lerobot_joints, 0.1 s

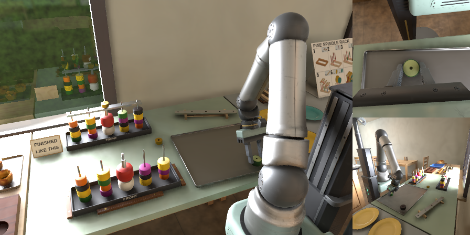R joints 118 31 8 123 -17 56 -7, -116 -277 25, 0 50 -86, 100 0 0, 38. Torso joints 470. Base. Camera 467 358 718, -31 -79 -53, -93 36 1
{"j1.pos": 118.3, "j2.pos": 31.3, "j3.pos": 7.6, "j4.pos": 123.1, "j5.pos": -17.4, "j6.pos": 55.8, "j7.pos": -7.0, "grip.pos": 35, "t1.pos": 469.5, "forward.pos": 0.0, "left.pos": 0.0, "turn_left.pos": 0.0}

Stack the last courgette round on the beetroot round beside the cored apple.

{"j1.pos": 118.4, "j2.pos": 29.9, "j3.pos": 7.7, "j4.pos": 123.1, "j5.pos": -17.0, "j6.pos": 57.0, "j7.pos": -7.5, "grip.pos": 32, "t1.pos": 469.6, "forward.pos": 0.0, "left.pos": 0.0, "turn_left.pos": 0.0}
